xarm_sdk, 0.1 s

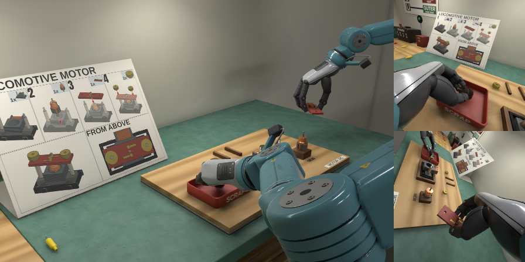R 520 -266 126, 0 0 -100, 75 66 0, 29, tips 15 25 124, 24 69 125, 7 69 125. L 544 180 60, 42 -64 -64, -84 -55 0, 16, tips 15 -31 124, 24 -62 125, 6 -62 125. Base. Camera 114 822 472, 57 -74 -36, -79 -61 1
right.set_servo_cartesian([520.0, -266.0, 125.8, 179.9, 0.0, 131.1])
right.set_gripper_position(256)
right.move_thumb(15.2, 25.3, 124.2)
right.move_index(24.2, 69.1, 125.3)
right.move_middle(6.7, 69.3, 125.2)
left.set_servo_cartesian([543.9, 180.4, 60.1, -179.9, -50.1, -56.7])
left.set_gripper_position(138)
left.move_thumb(14.8, -31.3, 124.4)
left.move_index(23.8, -61.9, 125.4)
left.move_middle(5.8, -61.8, 125.3)
base.move(0.0, 0.0, 0.0)

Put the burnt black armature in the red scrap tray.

right.set_servo_cartesian([520.0, -266.0, 125.9, 179.9, 0.0, 131.1])
right.set_gripper_position(124)
right.move_thumb(16.2, 40.3, 120.3)
right.move_index(22.5, 61.8, 123.2)
right.move_middle(6.2, 61.8, 122.5)
left.set_servo_cartesian([543.9, 180.4, 60.4, -180.0, -50.1, -56.7])
left.set_gripper_position(158)
left.move_thumb(14.8, -30.3, 124.4)
left.move_index(23.8, -64.0, 125.4)
left.move_middle(5.8, -63.8, 125.3)
base.move(-0.1, 0.0, 0.0)
